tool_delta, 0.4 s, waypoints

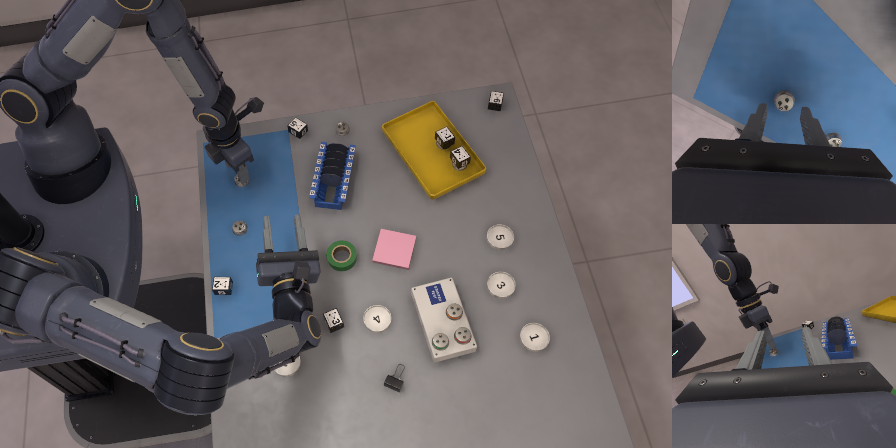R -185 1175 654, -15 -1 99, 96 25 14, 48. L -306 1278 849, 0 100 0, 62 0 -78, 44. Base. Camera 1326, -6 87 48, 100 7 0

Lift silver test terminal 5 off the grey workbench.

R500500500 L500501530 B500500500
